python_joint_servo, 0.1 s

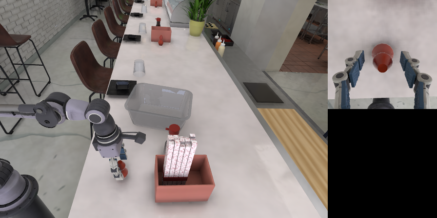R joints 49 3 88 0 81 0, 293 -329 1130, 11 -12 -99, -75 -66 -1, 63. Camera 100 -630 1670, 61 47 -64, 66 -75 8
arm.servo_j([0.847, 0.044, 1.530, 0.006, 1.406, -0.002])
arm.gripper.move(0.063)

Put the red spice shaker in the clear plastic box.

arm.servo_j([0.847, 0.044, 1.529, 0.005, 1.407, 0.003])
